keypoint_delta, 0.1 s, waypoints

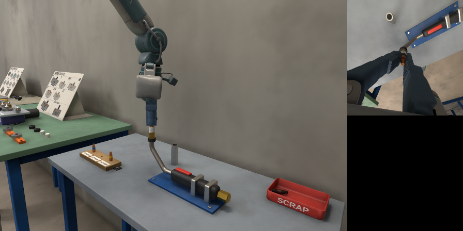R -68 181 691, 1 100 -1, 7 -1 -100, 10. Camera 369, 1 22 97, 100 -2 0

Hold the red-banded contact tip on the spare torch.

R496500502517501484480501519
